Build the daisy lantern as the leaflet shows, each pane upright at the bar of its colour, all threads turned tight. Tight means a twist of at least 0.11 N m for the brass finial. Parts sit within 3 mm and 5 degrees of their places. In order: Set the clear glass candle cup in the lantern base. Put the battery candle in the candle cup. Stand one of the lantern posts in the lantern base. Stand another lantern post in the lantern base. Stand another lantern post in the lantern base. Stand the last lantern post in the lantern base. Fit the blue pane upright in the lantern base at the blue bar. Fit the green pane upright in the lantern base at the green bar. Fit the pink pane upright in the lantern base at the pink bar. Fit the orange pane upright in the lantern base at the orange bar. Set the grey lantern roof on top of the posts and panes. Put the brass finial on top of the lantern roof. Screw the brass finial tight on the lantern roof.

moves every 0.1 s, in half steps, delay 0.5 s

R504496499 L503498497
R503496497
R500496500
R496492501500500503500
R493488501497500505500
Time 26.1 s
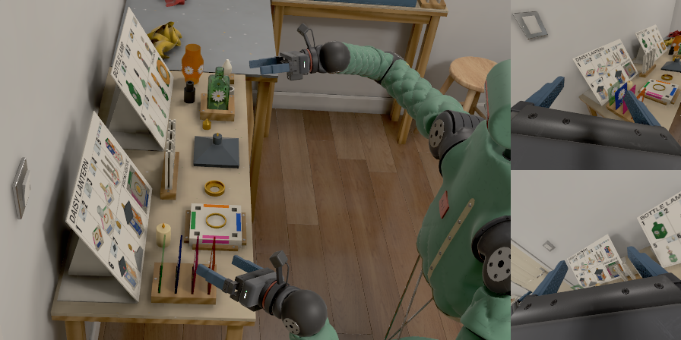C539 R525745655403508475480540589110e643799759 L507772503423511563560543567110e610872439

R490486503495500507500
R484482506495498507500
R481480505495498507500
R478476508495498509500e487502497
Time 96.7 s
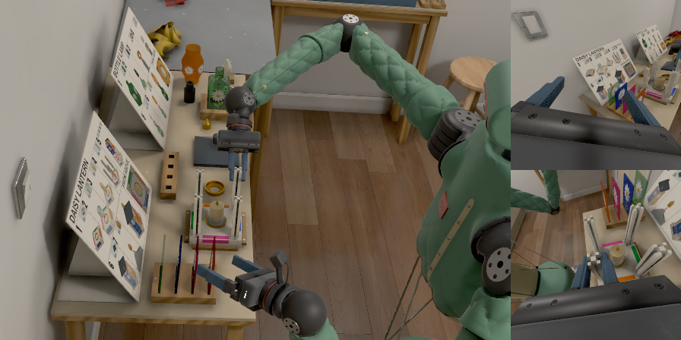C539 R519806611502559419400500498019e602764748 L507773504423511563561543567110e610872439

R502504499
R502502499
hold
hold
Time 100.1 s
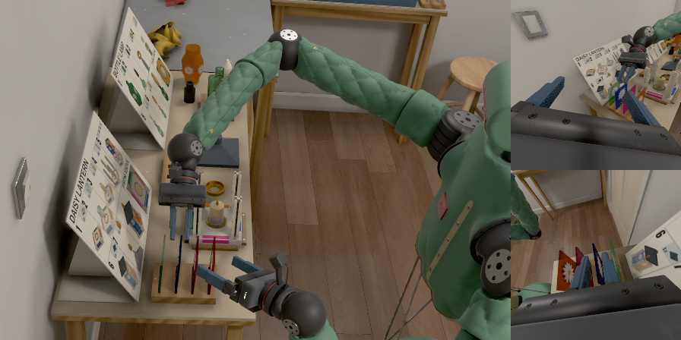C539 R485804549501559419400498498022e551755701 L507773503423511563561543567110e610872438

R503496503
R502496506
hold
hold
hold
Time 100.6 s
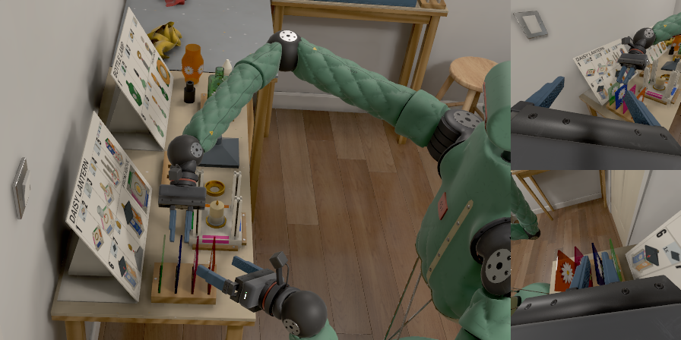C539 R485804549501559419400498498022e551755700 L507773503423511563560543567110e610872438

R503506497
R504516492500500503500
R501526486e485516479
R501530483
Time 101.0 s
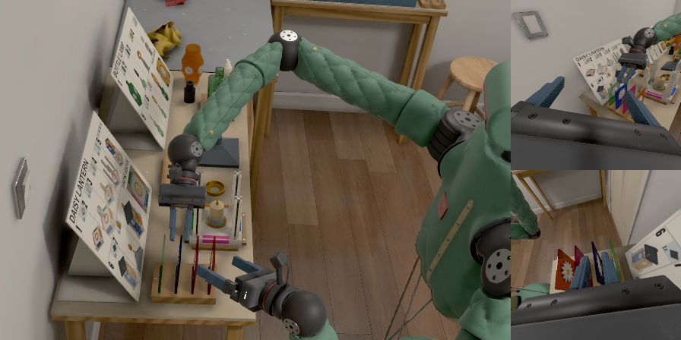C539 R485804550501559419400498498022e551756701 L507773503423511563561543567110e610872438

R501524486
R502516493500498500500
R503504497
hold
R501496502500500500478
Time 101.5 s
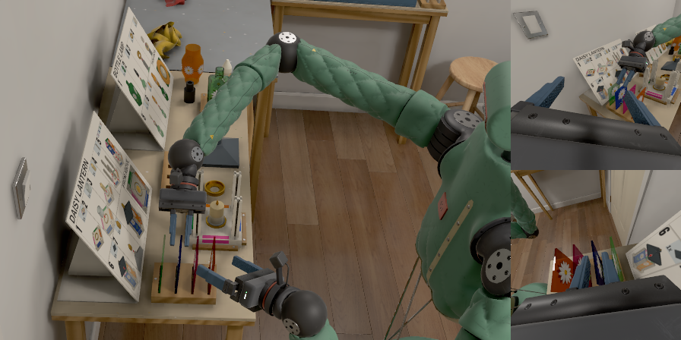C539 R485809547500559419400497498022e550757699 L507773503423511563561543567110e610872438

hold
R501498502
R503498500
hold
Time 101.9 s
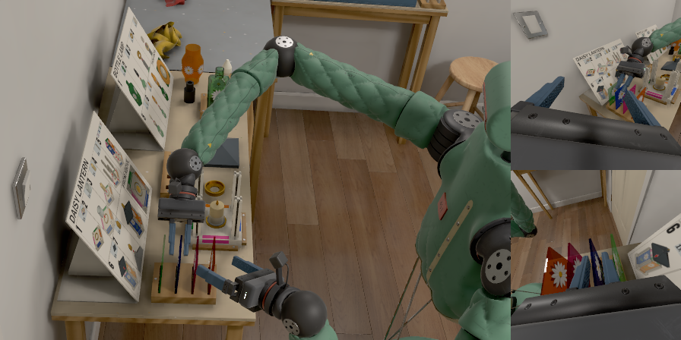C539 R485812546501559419400497497022e549759698 L507773503423511563561543567110e610872438

hold
hold
R503484500
R503464500
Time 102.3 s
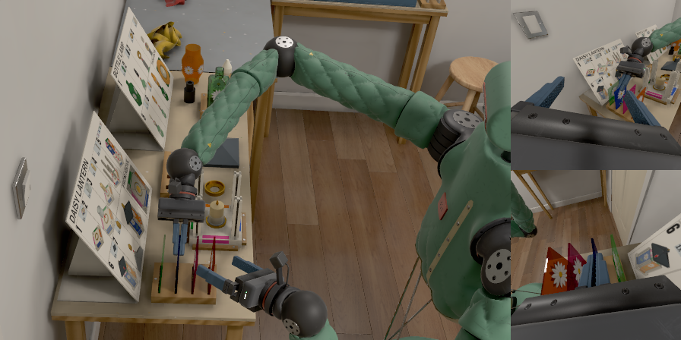C539 R485812546501559419400497497004e549759698 L507773503423511563561543567110e610872438

R503432503
R506406508e504462499
R513396515e512454508
R519392526
R526402541
R535412554
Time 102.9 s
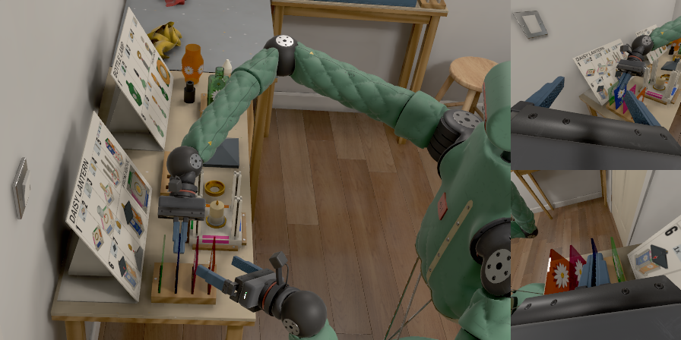C539 R485807546501559419400497497004e550755698 L507773503423511563561543567110e610872438

R544422568499500498500
R550436575e550490560
R554450583500500497500e557494565
R556464586e560502565
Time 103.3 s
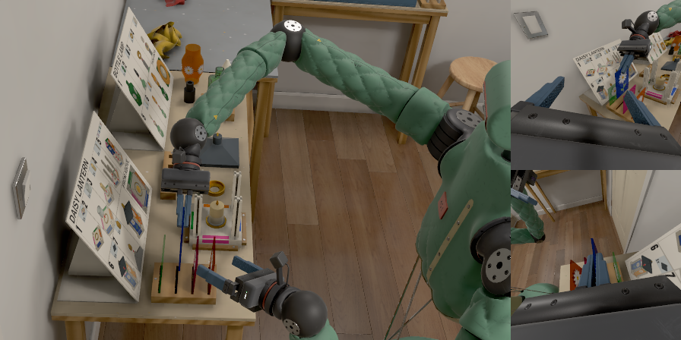C539 R488786550501559419400497497004e555745703 L507773503423511563560543567110e610872439

R559474589
R560484590
R559492592500500497500
R558500587
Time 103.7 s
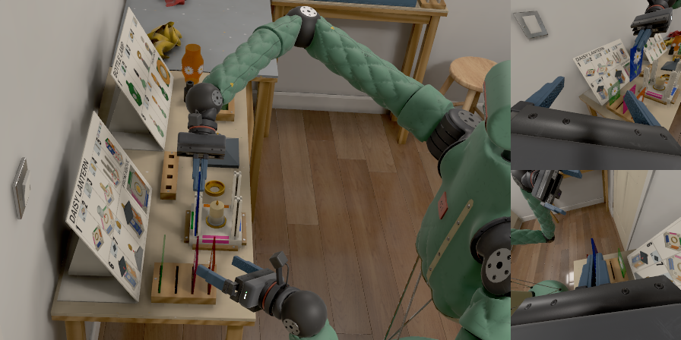C539 R496772563501558419400497497004e564741714 L507773503423511563561543567110e610872439

R548512572e558528548
R537524553e543522532
R520528527
R508524506
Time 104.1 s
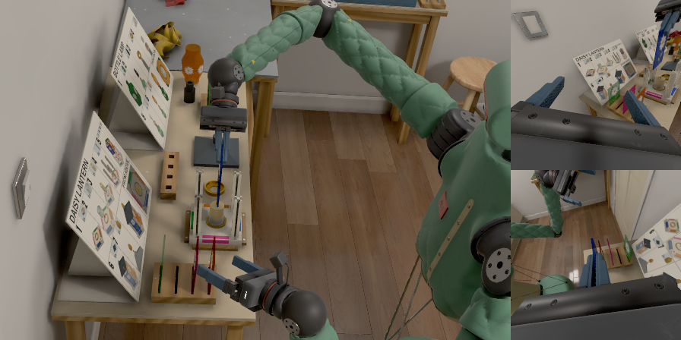C539 R510766584501559419400498498004e584744734 L507773503423511563561543567110e610872439

R502514499
hold
hold
hold
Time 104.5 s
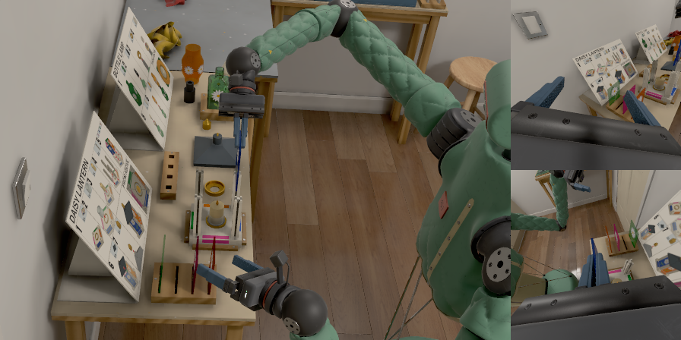C539 R519769599501558419400499498004e596749743 L507772504423511563560543567110e610872439

hold
hold
hold
R502496496
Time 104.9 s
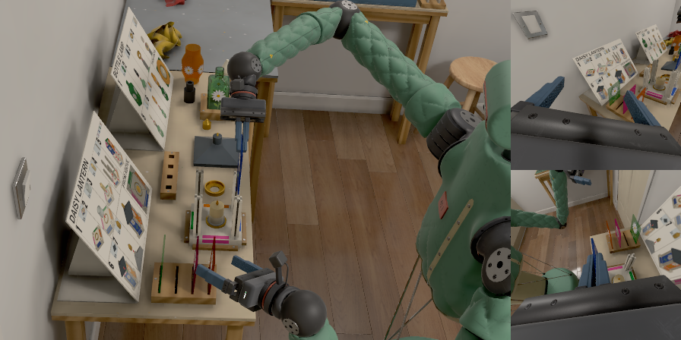C539 R519772599502559419400500498004e596750743 L507773503423511563561543567110e610872439

R502496493
hold
hold
hold
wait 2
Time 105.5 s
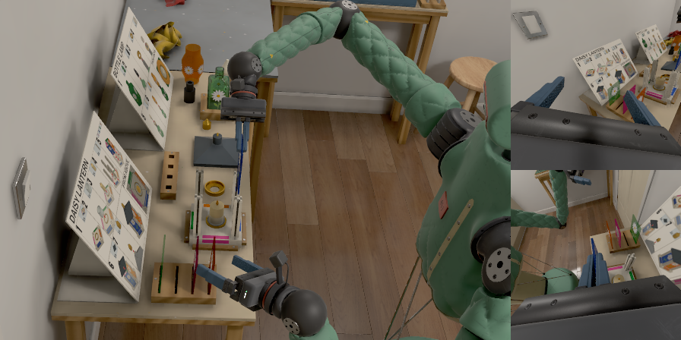C539 R519772599502559419400500498004e595749743 L507773504423511563561543567110e610872439

hold
R502498499
R501500502
R503502503
R503504500
R503506497
R503508497
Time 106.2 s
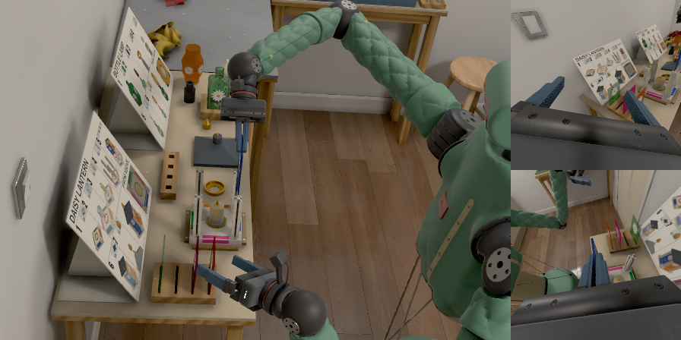C539 R519772598502559419400500498004e595749743 L507773504423511563561543567110e610872439

R503508497
R502508499
R502508499
R503508497
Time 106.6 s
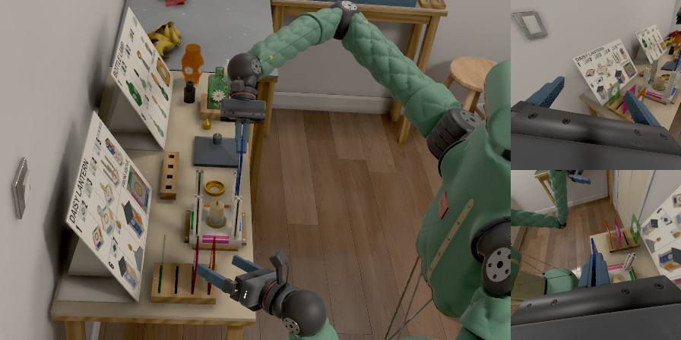C539 R519774599502559419400500498004e596750743 L507772504423511563561543567110e610872439

R503504497
hold
hold
R504510499
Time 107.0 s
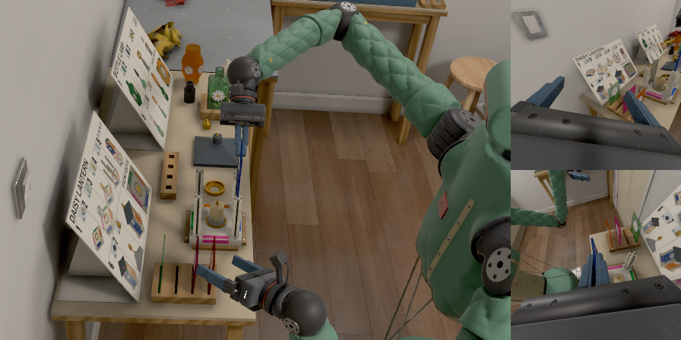C539 R519776599502559419400500498004e596751743 L507773504423511563561543567110e610872439

R503526497
R502546499e491510495
R502562499
R502568499
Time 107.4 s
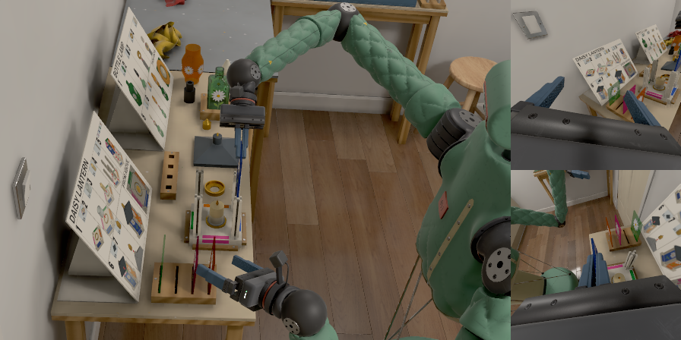C539 R519777599502559419400500498004e595752743 L507773504423511563561543567110e610872439

R502572499
R503566500
R503554500
R503536497
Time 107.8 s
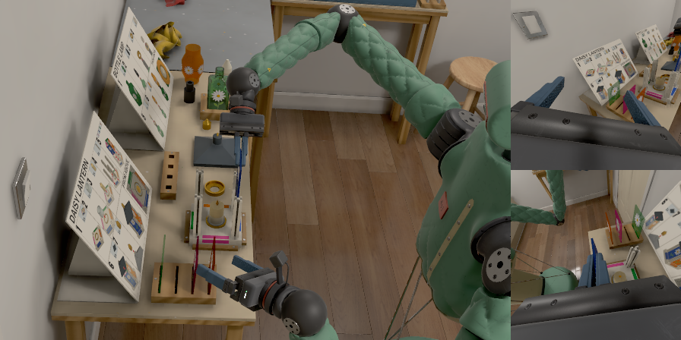C539 R519785599502558419400500498004e595753743 L507773504423511563561543567110e610872439

R503524497502500499500
R502512499e489498493
R502508499
R502502499
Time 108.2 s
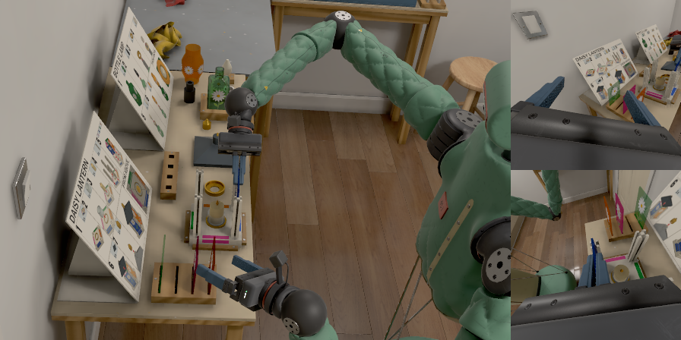C539 R519802599502558419400499498004e595760744 L507773504423511563561543567110e610872439

hold
hold
hold
R503500497500500500514
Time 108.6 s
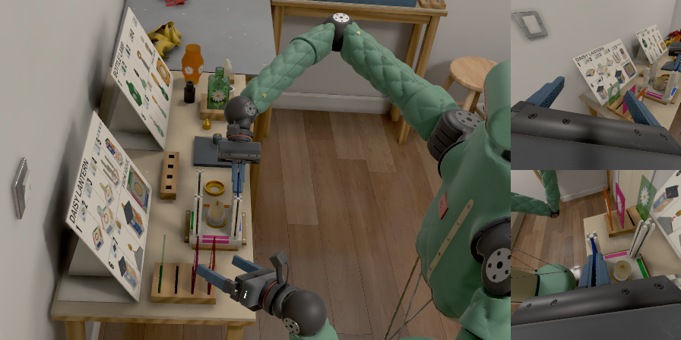C539 R519806599502559419400500498004e594761744 L507773504423511563561543567110e610872439

hold
hold
hold
hold
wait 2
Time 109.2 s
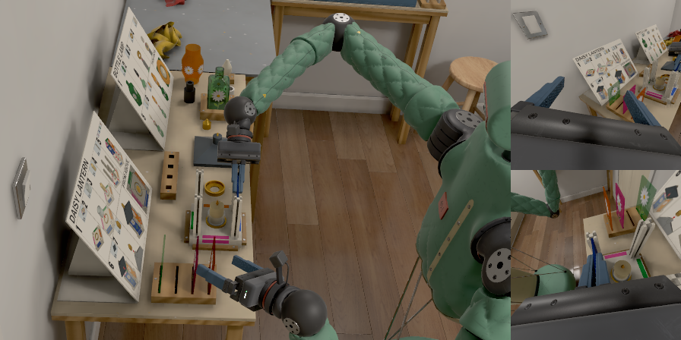C539 R519806599502558419400500498004e594761744 L507773504423511563561543567110e610872439

hold
R502484499
R500468497
R495456491
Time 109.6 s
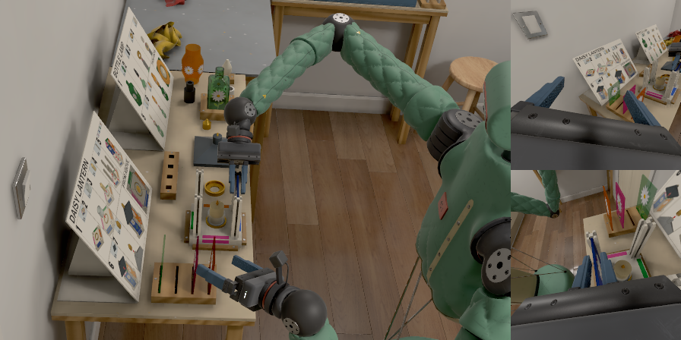C539 R519807599502558419400500498018e594761744 L507773504423511563561543567110e610872439

R485450479501500502504
R464458454
R445472431498500501500e420480442
R436488421e411486431
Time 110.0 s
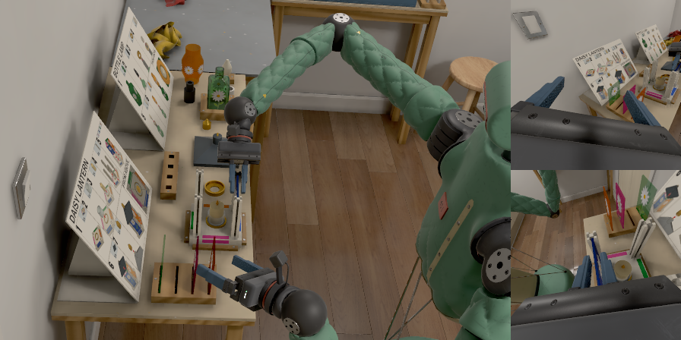C539 R519805599502558419400500498018e594760744 L507773504423511563561543567110e610872439

R434494422e414492429
R433498420498500501500e416498425
R432498419
R433500420497502503500
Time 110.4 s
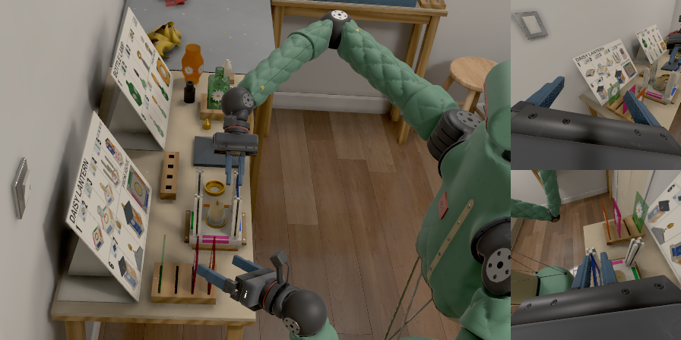C539 R513796592502559419400500497022e584756736 L507772503423511563560543567110e610872439

R433500420
R432504422
R435510426500502503500e435510413
R449520439
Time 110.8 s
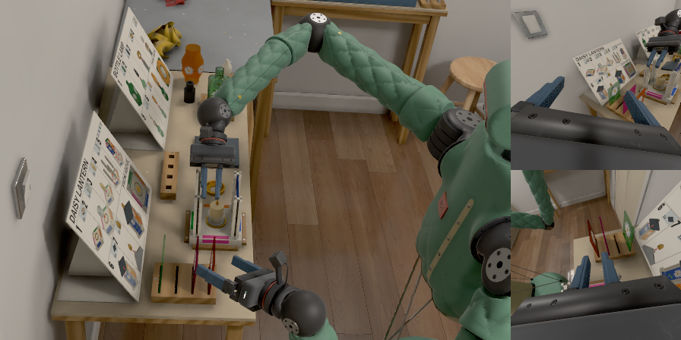C539 R500796577502558419400499497022e572754725 L507773503423511563561543567110e610872439

R460526453
R478526474498500501500
R492520491
R500510500
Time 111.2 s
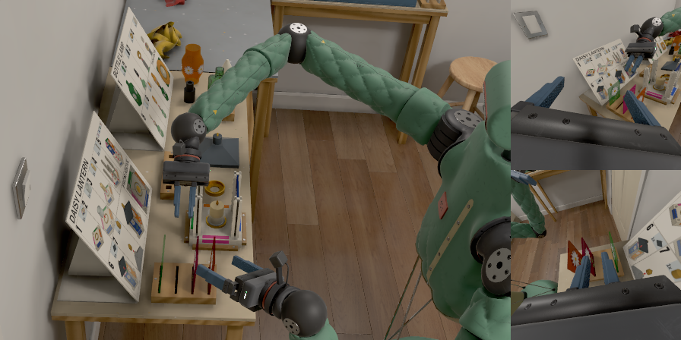C539 R485797560502557418400499497022e557755708 L507773503423511563560543567110e610872439

hold
hold
hold
hold
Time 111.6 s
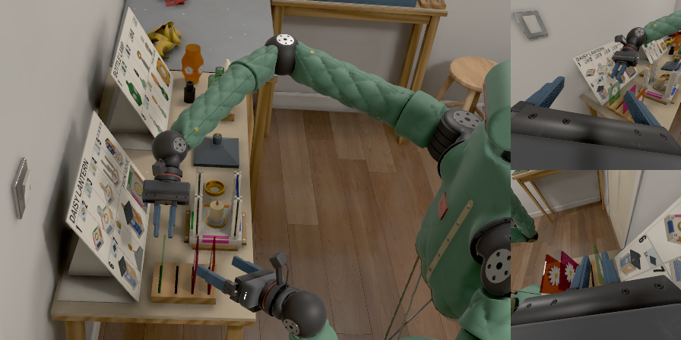C539 R475803549501557418400498497022e548758697 L507773503423511563561543567110e610872439

hold
hold
R503496503
R501496504
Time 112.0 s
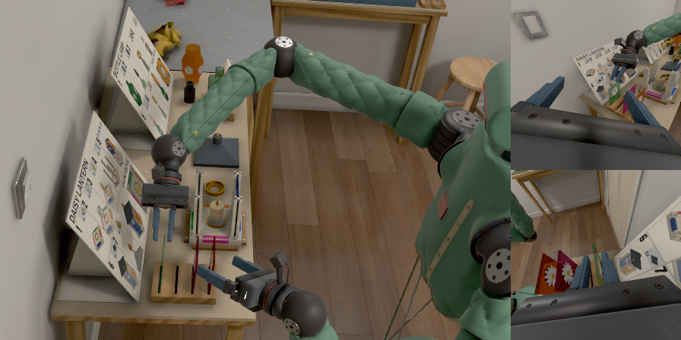C539 R475804549501557418400498498022e548759697 L507773503423511563561543567110e610872438

R501496504
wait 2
R503506495
R502516490
R503526485
R501530483498500501500
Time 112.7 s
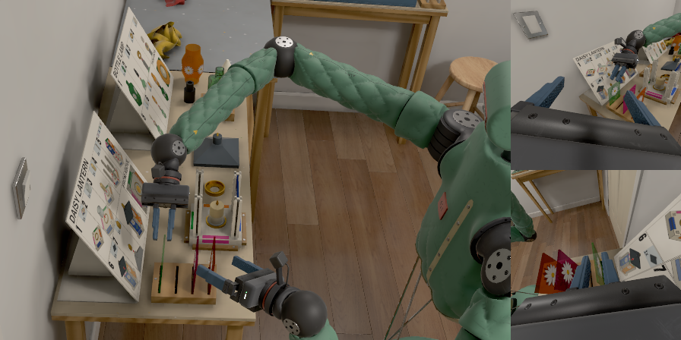C539 R475804550501557418400498498022e549759697 L507773503423511563561543567110e610872439

R503524485
R502514490
R502504496
hold
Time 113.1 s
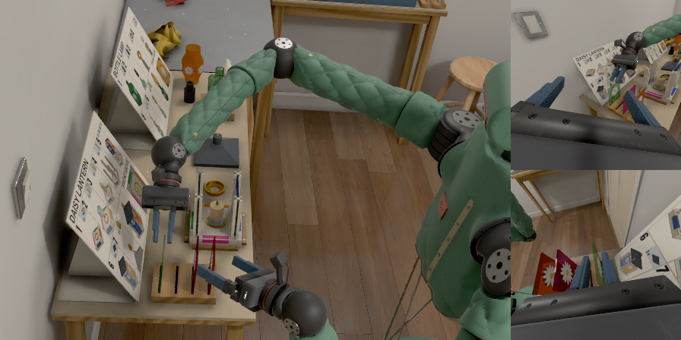C539 R475806548501557417400498498022e548760696 L507773503423511563560543567110e610872439

R503496500500500500478
hold
hold
hold
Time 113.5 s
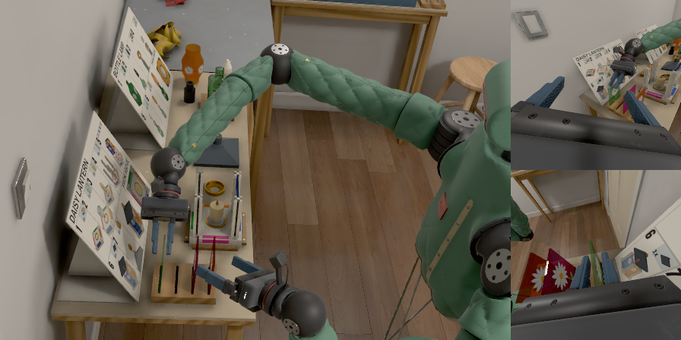C539 R475812545500556417400497498022e546763694 L507773503423511563561543567110e610872439

hold
hold
R501482502e496494493
R503462503
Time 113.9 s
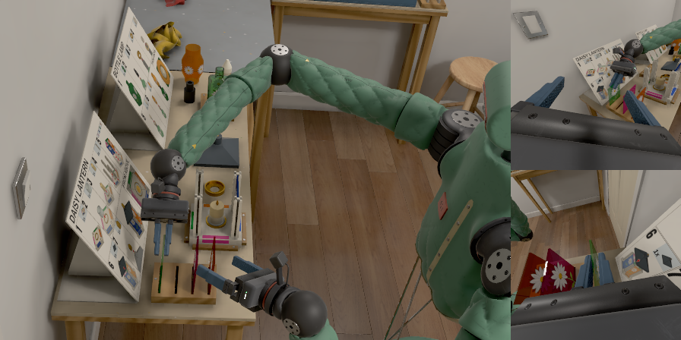C539 R475812545500556417400497498003e546763694 L507773503423511563561543567110e610872439

R505434506
R509412516
R514400535
R519406554e525468533
R525418570e534476547
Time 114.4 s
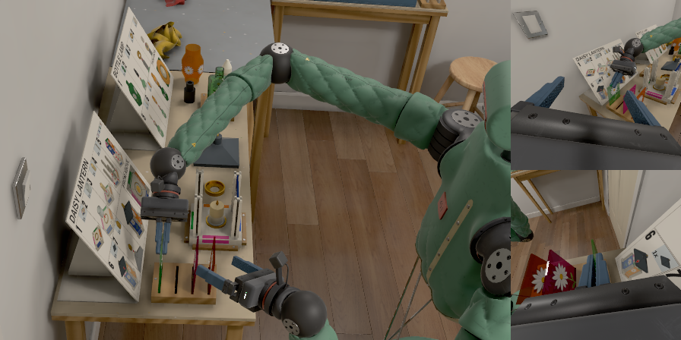C539 R475810545500556417400497498004e546762694 L507773503423511563561543567110e610872439

R529430578e538486552
R532438585500498497500e542494556
R535444591e547498559
R536450593e550502560
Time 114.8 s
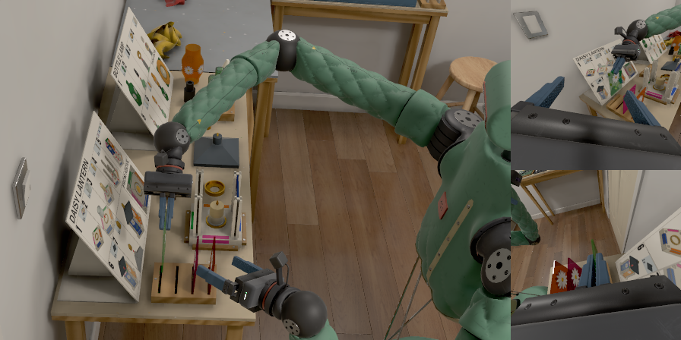C539 R477792550500556417400497498004e549754698 L507773503423511563561543567110e610872439

R536458595499500498500e555502559
R536464595e556506557
R533472590500500497500
R529486575
